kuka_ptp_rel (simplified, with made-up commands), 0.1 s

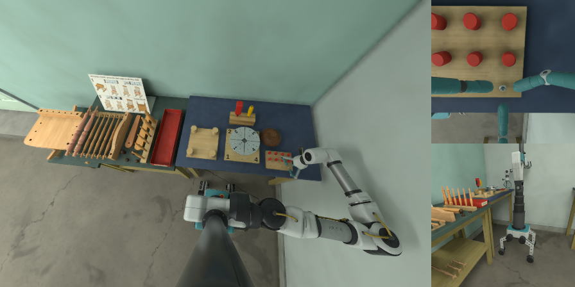R joints 87 101 -99 114 -95 77 -46, 320 -477 856, 0 0 -100, -50 -87 0, 30, tips 0 -22 167, 19 11 168, -19 11 168. Torso joints 349. Base. Camera 63 -6 1848, 36 4 -93, 11 -99 -1

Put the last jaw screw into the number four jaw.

PTP_REL {A1 -0.45, A2 -0.25, A3 -0.38, A4 -0.16, A5 -0.26, A6 -0.78, A7 0.17}
GRIP(20.3)
